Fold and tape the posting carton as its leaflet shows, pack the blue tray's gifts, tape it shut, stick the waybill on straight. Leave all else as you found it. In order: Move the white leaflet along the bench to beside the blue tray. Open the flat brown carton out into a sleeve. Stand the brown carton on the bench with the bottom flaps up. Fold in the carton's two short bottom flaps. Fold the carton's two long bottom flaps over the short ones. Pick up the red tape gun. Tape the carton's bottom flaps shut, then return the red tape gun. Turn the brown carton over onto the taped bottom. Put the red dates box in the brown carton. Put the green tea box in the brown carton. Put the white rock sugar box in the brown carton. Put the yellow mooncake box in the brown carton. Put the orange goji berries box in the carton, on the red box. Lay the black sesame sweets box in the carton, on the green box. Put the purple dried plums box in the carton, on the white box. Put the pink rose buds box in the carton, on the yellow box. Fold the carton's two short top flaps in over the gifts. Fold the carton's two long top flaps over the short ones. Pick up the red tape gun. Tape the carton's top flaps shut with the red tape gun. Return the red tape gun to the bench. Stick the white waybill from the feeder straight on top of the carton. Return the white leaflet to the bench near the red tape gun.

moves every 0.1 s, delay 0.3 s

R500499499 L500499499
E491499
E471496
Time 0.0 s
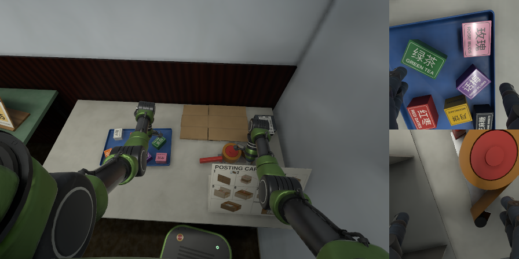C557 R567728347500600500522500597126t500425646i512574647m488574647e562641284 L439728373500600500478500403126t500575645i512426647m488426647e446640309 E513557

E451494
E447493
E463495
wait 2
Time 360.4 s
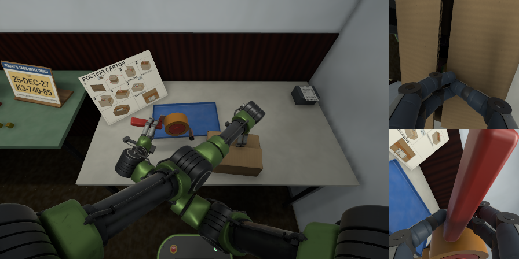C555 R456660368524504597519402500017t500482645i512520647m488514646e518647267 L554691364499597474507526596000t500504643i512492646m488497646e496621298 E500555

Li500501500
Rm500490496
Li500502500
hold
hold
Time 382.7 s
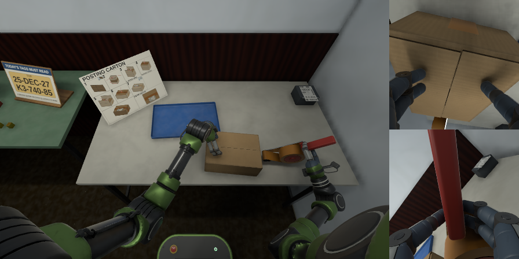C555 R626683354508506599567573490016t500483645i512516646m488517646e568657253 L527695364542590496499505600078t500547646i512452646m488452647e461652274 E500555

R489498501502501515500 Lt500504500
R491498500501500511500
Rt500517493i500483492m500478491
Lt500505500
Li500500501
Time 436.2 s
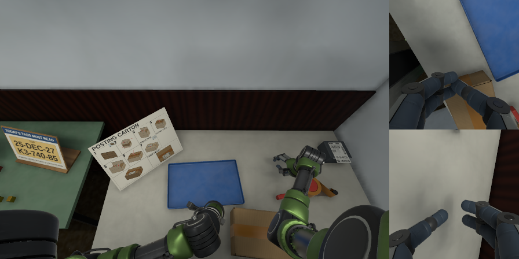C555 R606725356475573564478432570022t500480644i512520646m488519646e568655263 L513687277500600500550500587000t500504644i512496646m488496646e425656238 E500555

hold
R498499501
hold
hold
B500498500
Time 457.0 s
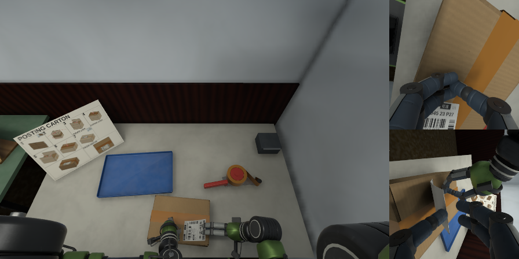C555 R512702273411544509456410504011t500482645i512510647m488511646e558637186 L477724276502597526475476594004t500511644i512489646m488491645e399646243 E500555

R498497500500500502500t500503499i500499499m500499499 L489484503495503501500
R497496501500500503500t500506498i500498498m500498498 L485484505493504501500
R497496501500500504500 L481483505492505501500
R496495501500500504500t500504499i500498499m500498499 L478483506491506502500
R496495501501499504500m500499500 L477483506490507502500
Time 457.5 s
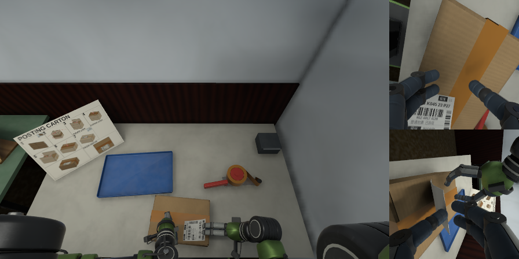C555 R511701273410543509458410504004t500484645i512504646m488506646e558637186 L474717277502598521478480595043t500531645i512470646m488471647e394643237 E500555

R495495501501499504500 L478483506491506502500
R493497501500499504500t500501500 L480484505492505501500
R487499501500500504500i500499500m500499500 L484487505494505501500
R481502502500500503500 L488491504495504501500
R475504503500500503500t500501500 L492494503
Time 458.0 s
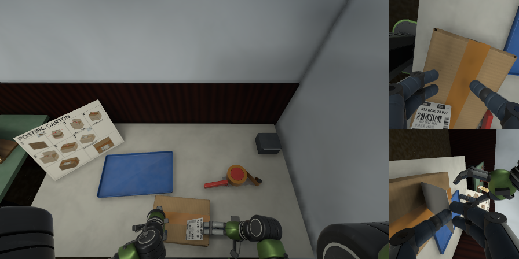C555 R509699273408537509463407503000t500489644i512502645m488504645e558638187 L465710279501600506487494599044t500531645i512470646m488471647e397637211 E500555

R470506504500500503500
R467509504i500499500m500499500
R468512503500500502500
R474516502500500500500i500498500
R482520501500500498500t500502500m500499500
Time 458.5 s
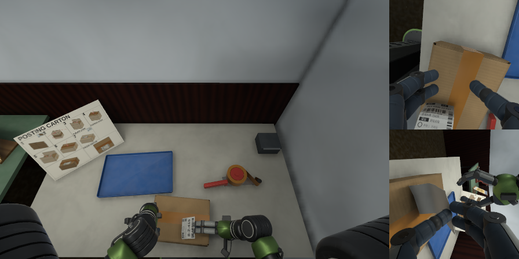C555 R499700274406532508468405503000t500489644i512502645m488503645e577641195 L460706280500600501491499600044t500531645i512470646m488471647e403636201 E500555

R491522501500500495500
R499523500500500492500t500503499m500498500
R504521500499500489500
R506520500499500486500i500498499
R506519499499500485500t500503499i500497499
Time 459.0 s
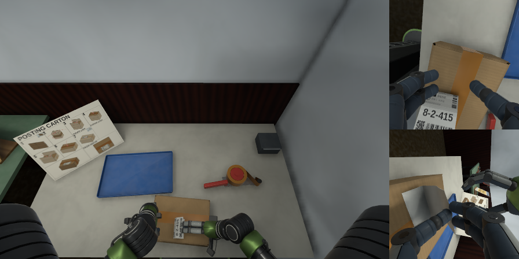C555 R490709275407535508465406503000t500489645i512502646m488503645e584645206 L460706280500600501491499600044t500531645i512470646m488471647e403636201 E500555

R505518499498500484500
R505518500498500483500t500503499i500498499m500498499
R504517500498500482500t500504499i500498499m500497499
R503511500499500487500i500497499
Rt500505498m500496498
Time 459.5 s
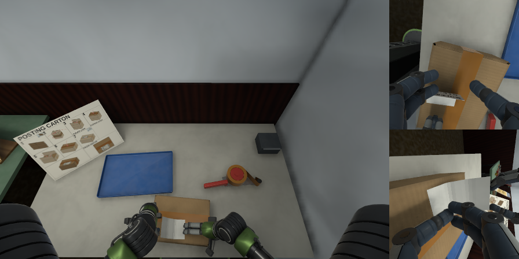C555 R492718275416554507446416505000t500491644i512500645m488502645e586647213 L460706280500600501491499600044t500531645i512470646m488471647e403636201 E500555

R501501500i500497498
Rt500504498i500497498
R500497500t500501500i500500499m500499500
R500487500t500497501i500506501m500506501
R500477500t500490501i500513501m500513501
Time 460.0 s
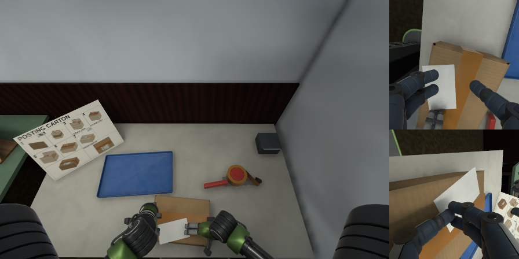C555 R493722274425566506435424506000t500492644i512500645m488501645e586649217 L460706280500600501491499600044t500531645i512470646m488471647e403636201 E500555

R500470500t500487501i500517501m500515500
R500472500498502501500t500489501i500515501m500516501 L501500500
R499482500494507502500i500510501 L505500501500499499500
R497492501488513504500m500506501 L509501501500498498500
R496497503482519505500 L512502502499497498500
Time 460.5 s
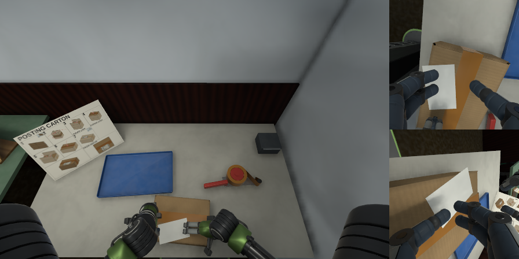C555 R493715275425566507435424506010t500484645i512511646m488511646e587648216 L460706280500600501491499600044t500531645i512470646m488471647e403636201 E500555

R496498504477523506500 L512504501499497498500
R498498503475525507500 L512504500499496498500
R500497503475526507500 L510505499499496499500
R501496503475526507500 L508505497498496500500
R502495504475526507500 L507505497498496500500
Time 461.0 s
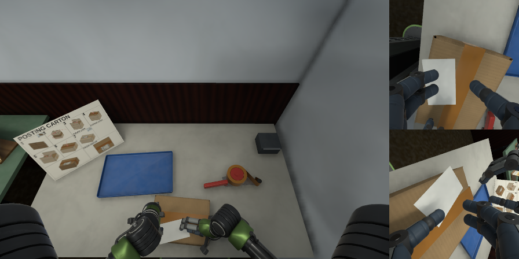C555 R492710275423563511445426539026t500478645i512521647m488521647e583649214 L464707281502600500488500599044t500531645i512470646m488471647e403639206 E500555

R503494504474526507500 L505505496498496501500
R504493504474525507500 L504506496499496501500
R504493504474525507500 L502506496499496502500
R505492504474525507500 L502505496499496502500
R505492504473525507500 L502504496499496502500
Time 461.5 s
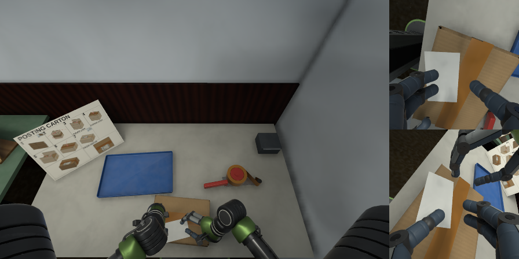C555 R492708277422560519478446582026t500478645i512521647m488521647e576649209 L467710280503600498481503598044t500531645i512470646m488471647e402641212 E500555

R505491505473524508500 L502504496499495502500
R505491505473523509500 L501504496500495502500
R506490506473523509500 L501503496500495502500
R506490507472522509500 L501503497501495501500
R506489508472522510500 L502502497501495501500
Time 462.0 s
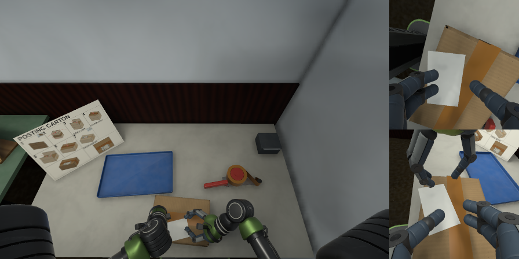C555 R495704279424561524518485597026t500478645i512521647m488521647e570648205 L468712278500600497474503597044t500531645i512470646m488471647e401643217 E500555

R507489509472521511500 L502502498501494501500
R508488509472521512500 L503502498501494501500
R508488510471520513500 L504503498501494501500
R509488510471519514500 L505503498502494501500
R510488512472518515500 L506503498502494500500
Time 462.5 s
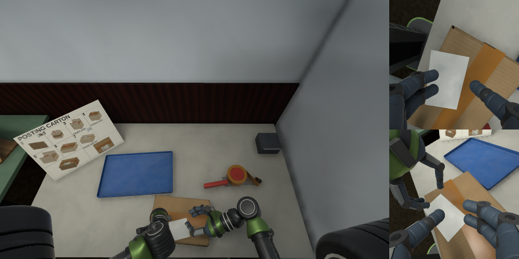C555 R497700283423560523548530582026t500478645i512521647m488521647e561648203 L469713276498600498466501594044t500531645i512470646m488471647e401644221 E500555

R512489512472518516500 L507503498502494500500
R513489512472517517500 L507504498501494499500
R514491511472517518500 L508505498501494499500
R515492510473516518500 L510506498500494499500
R512495508479512514500 L510507497500495499500
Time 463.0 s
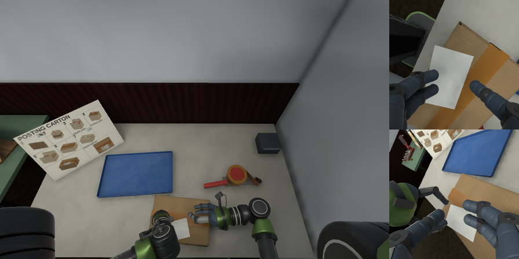C555 R501695287418553521556568547026t500478645i512521647m488521647e554648203 L471714276498600500459499591044t500531645i512470646m488471647e401645226 E500555

R507497504489507508500 L507505498
R503499501496503503500 L503502499500498500500
hold
hold
R500500500
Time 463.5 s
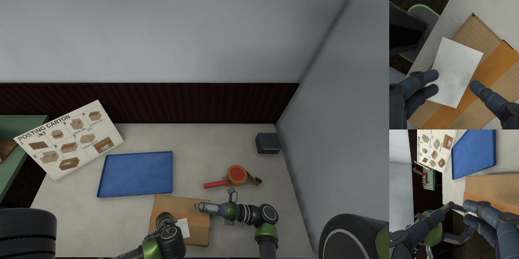C555 R506691291411540522543590507026t500478645i512521647m488521647e546648204 L474717275499600501451499587044t500531645i512470646m488471647e404647229 E500555

hold
hold
L501501501
hold
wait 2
L501507499499499499500
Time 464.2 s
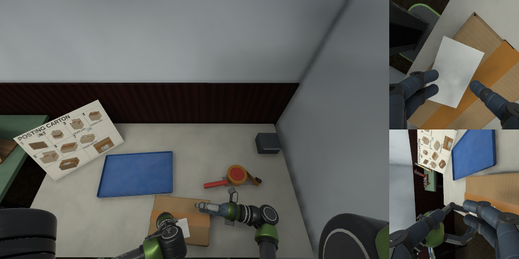C555 R506691291411540523543590507026t500478645i512521647m488521647e546648204 L475717275499600501450499587044t500531645i512470646m488471647e405648229 E500555

L503514498
L503517498
L503515498499499500500
L502512499
L501510499
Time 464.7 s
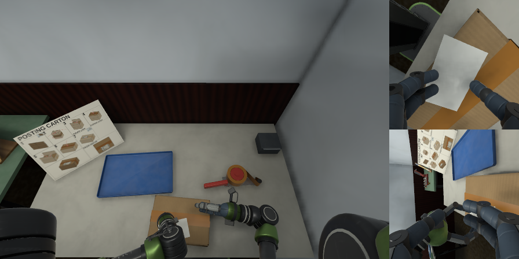C555 R507691291411540523543590507026t500478645i512521647m488521647e546648204 L476721275500600500450500586044t500531645i512470646m488471647e406648230 E500555

hold
hold
hold
L500499500m500499500
L500496500
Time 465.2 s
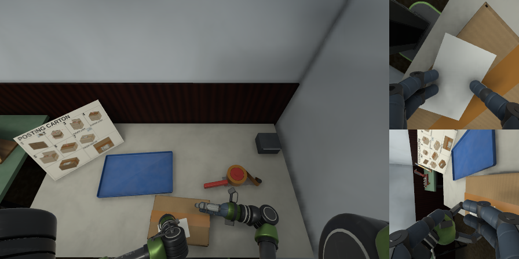C555 R506691291411540523543590507026t500478645i512521647m488521647e546648204 L476725274500600500449500586044t500531645i512470646m488471646e407649230 E500555

L500493500
L500491500
L500489500
L501487500
L501485500
L501485500
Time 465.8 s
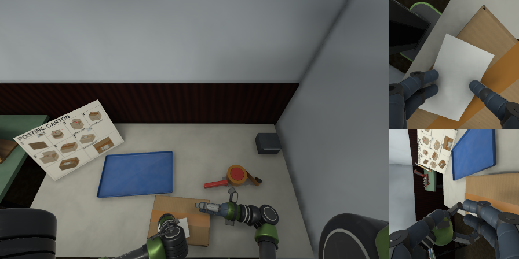C555 R507691291411540523543590507026t500478645i512521647m488521647e546648204 L476722274500600499449501586043t500531645i512470646m488471646e406648230 E500555

L500490500
hold
hold
hold
L500506499
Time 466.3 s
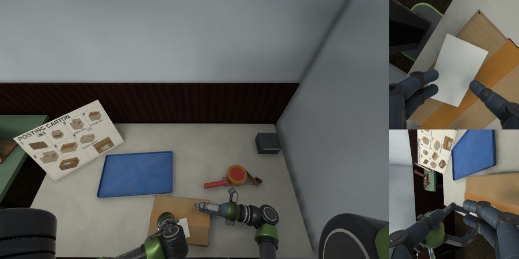C555 R506691291411540523543590507026t500478645i512521647m488521647e546648204 L476717274500600499449501586044t500531645i512470646m488470646e405648229 E500555

L500512499
L500515500
L501514500
L501513500
L501511500
L500508500
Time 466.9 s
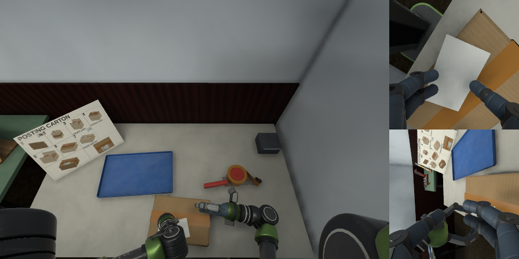C555 R506691291411540523543590507026t500478645i512521647m488521647e546648204 L476720274500600499449500586044t500531645i512470646m488470646e406648230 E500555

L500506500
L497504500500501500500
L494503501500503500500
L491502501500504500500
L489502501500504500500
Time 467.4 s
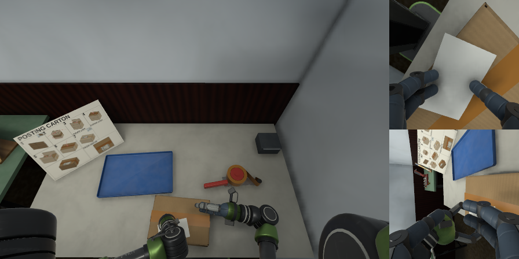C555 R506691291411540523543590507026t500478645i512521647m488521647e546648204 L476725274500600499449500586044t500531645i512470646m488470646e407649230 E500555

L488502501500504500500t500502501
L488502501500505500500
L489502501500505500500i500501501m500501501
L489502501500504500500t500503501
L492502501
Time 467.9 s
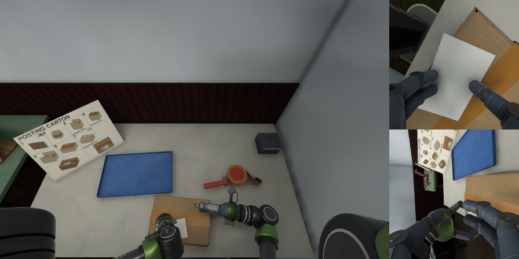C555 R506691292411540523543590507026t500478645i512521647m488521647e546648204 L473725275500600500454501589043t500530645i512470646m488469646e404647227 E500555

Lm500501500
L497503500500501501500t500503500
Li500499500
Lt500503500
hold
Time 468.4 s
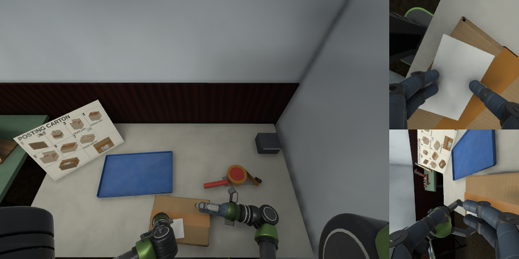C555 R506691292411540523543590507026t500478645i512521647m488521647e546648204 L469725276501600500458501591043t500530646i512471647m488470647e402645224 E500555

L498502500
L495502501500501500500i500498500m500499500
L492502501500503500500
L489501501500504501500
L487501501500505501500
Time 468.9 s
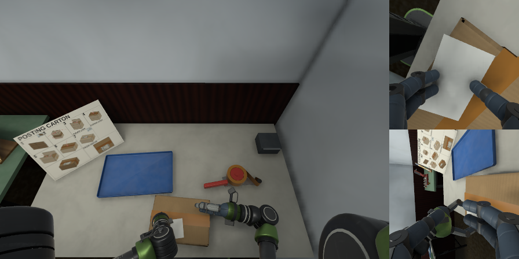C555 R506691292411540523543590507026t500478645i512521647m488521647e546648204 L469725276501600500459501591043t500531645i512471647m488471647e402645223 E500555

L487501502500506500500t500503501
L486501502500506500500
L486501502501506500500
L486501502500506500500i500501500
L486501502500506500500
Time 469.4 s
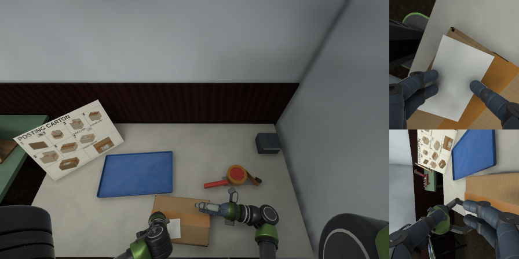C555 R506691291411540523543590507026t500478645i512521647m488521647e546648204 L465725276501600499465501594044t500531645i512470646m488470647e401642217 E500555

L486501502500506501500
L485502502500506501500
L486501502500505500500
L490499502500503500500
L495496501
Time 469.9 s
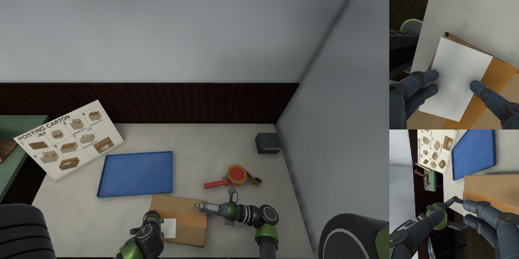C555 R506691292411540523543590507026t500478645i512521647m488521647e546648204 L460725277501600500474500596044t500531646i512470646m488470647e402640209 E500555

L499492501i500499500
L500489500t500501500
L500486500
L500483500t500500499
L500481500
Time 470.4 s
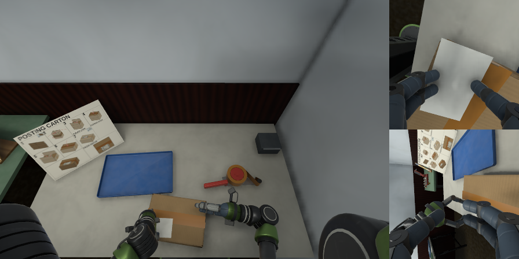C555 R507691292411540523543590507026t500478645i512521647m488521647e546648204 L456723278501600500478500598045t500533646i512471646m488470647e405637201 E500555

L501481500
L501487500t500499500
hold
hold
hold
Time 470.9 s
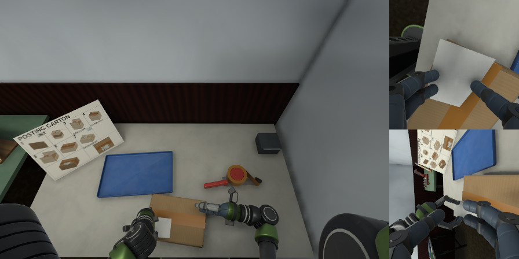C555 R507691292411540523543590507026t500478645i512521647m488521647e546648204 L456716278500600500478500598045t500532645i512471646m488470647e404636200 E500555

Lt500500501
L500500501t500496500i500504500m500504500
L498501502500498500500t500490500i500510500m500505500
L497502504500495500500t500495500i500504500m500505500
L496502506500493500500t500495500i500505500m500505500
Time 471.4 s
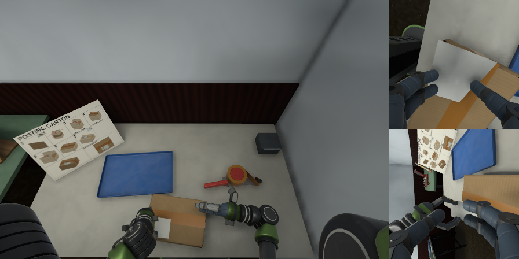C555 R507691292411540523543590507026t500478645i512521647m488521647e546648204 L456715278500600500478500598044t500531646i512470646m488470647e404636200 E500555

L495502507500493500500t500496500i500504500m500505500
L495502507500493500500t500499500i500501500m500501500
L495503506500493501500t500493498i500505499m500505499
L495503506500493501500t500491497i500507498m500507498
L495503506500493500500t500492498i500506499m500505499
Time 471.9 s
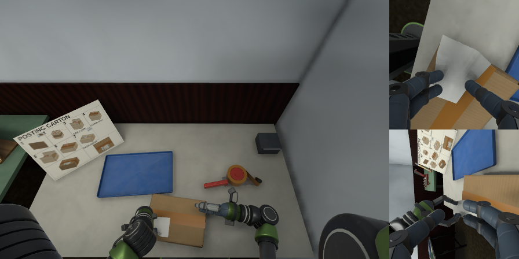C555 R507691292411540523543590507026t500478645i512521647m488521647e546648204 L454715280501600500470500595028t500523646i512478646m488478647e410637197 E500555

L495504506500494500500t500497499
L496506504500496500500t500501501i500500501
L496508503500497500500t500503501
L496510502i500499500
L496511501i500499500
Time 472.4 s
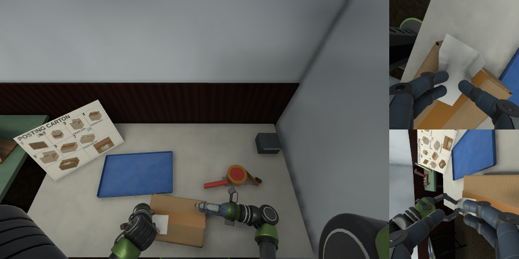C555 R507691292411540523543590507026t500478645i512521647m488521647e546648204 L452717282501600500461500592014t500514643i512484645m488483645e414639196 E500555

L496512501
L497512500t500501501m500499501
L497514500t500501501i500501500
L498515499t500497500i500506499
L498514499t500492498i500510498m500502500
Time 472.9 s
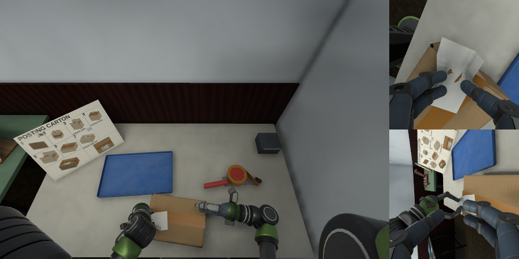C555 R506691292411540523543590507026t500478645i512521647m488521647e546648204 L450721284501600500459500591022t500519644i512478647m488483645e419640195 E500555

L500507500t500499500i500502500m500498501
Lt500503500m500498500
Lt500504501m500497501
Lt500504501i500497501
L500502500t500504501m500496501
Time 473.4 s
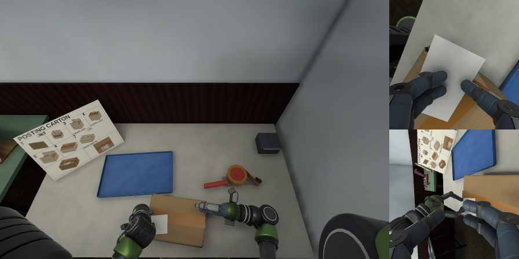C555 R507691291411540523543590507026t500478645i512521647m488521647e546648204 L450725284500600500459500591019t500518645i512482646m488482646e420640196 E500555

Li500496501
Lt500505501i500496501
L500500500i500495501m500495501
Lt500506502
Li500495502
Lt500506502
hold
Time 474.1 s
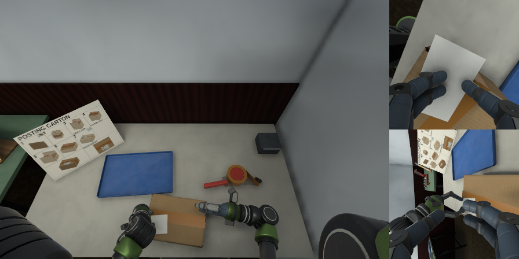C555 R506691292411540523543590507026t500478645i512521647m488521647e546648204 L450725284500600500459500591021t500519645i512482646m488481646e420640196 E500555

Lt500505500i500499500m500501500
Lt500514500i500499500m500501500
Lt500514500
Lt500516500i500499500m500499500
Lt500515499
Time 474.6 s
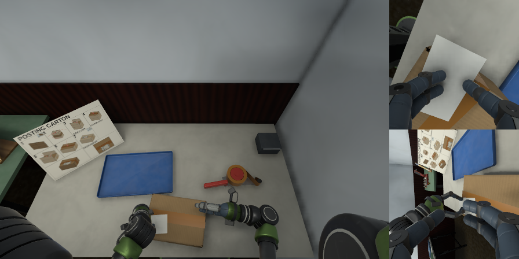C555 R506691292411540523543590507026t500478645i512521647m488521647e546648204 L450725284501600500459500591025t500521645i512480647m488478647e420640196 E500555

Lt500507500i500501500
Lt500501500
hold
hold
Lt500498500
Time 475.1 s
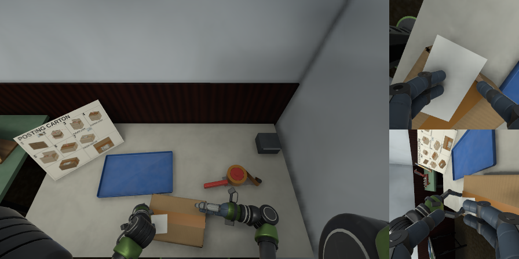C555 R506691292411540523543590507026t500478645i512521647m488521647e546648204 L450725283501600500459501591046t500542645i512480646m488479646e420640195 E500555

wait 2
L500498501
L500496501
L500493500
L500491500
L501490500
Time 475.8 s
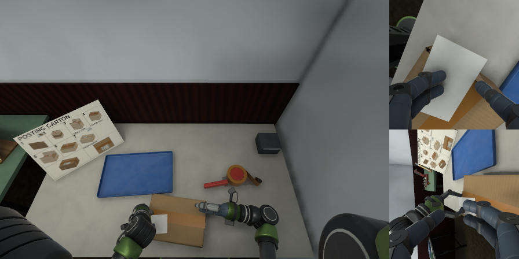C555 R506691292411540523543590507026t500478645i512521647m488521647e546648204 L450724284501600500459501591042t500539645i512481646m488479646e420640195 E500555

hold
hold
hold
R497503499507497497500 Lt500499500i500501500m500501500
R494506498514494494500 Lt500490500m500503500
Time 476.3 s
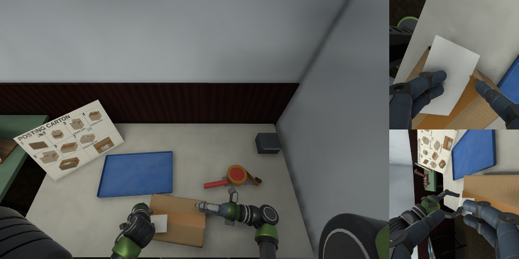C555 R506691292411540523543590507026t500478645i512521647m488521647e546648204 L450721284501600500459500591042t500539645i512481646m488478646e419639195 E500555

R492509497523491491500 Lt500488500
R492512497529490489500 Lt500488500
R493513497533488488500 Lt500488500
R494514496534488488500 Lt500499500i500502500m500503500
R497513496534487489500 Lt500493498i500508498m500508498
